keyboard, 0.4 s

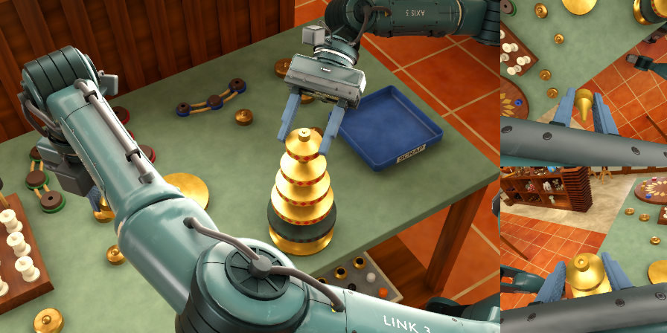R 48 648 587, -38 50 -78, -90 0 43, 55. L -209 596 439, 1 100 0, 92 -1 -39, 27. Base. Camera 891, -4 77 64, 100 5 0

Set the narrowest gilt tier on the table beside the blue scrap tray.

R> r44 w1 x10 L> x27
